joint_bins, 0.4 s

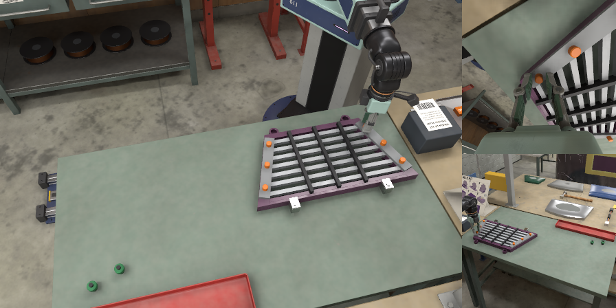R joints -52 86 20 20 0 -85 -74, 354 397 54, 0 0 -100, 80 59 0, 26. Torso joints 680. Base. Camera 1166 628 965, -40 -40 -82, -70 71 -1

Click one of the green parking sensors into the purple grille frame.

128 146 127 127 128 110 128 69 128 128 128 128
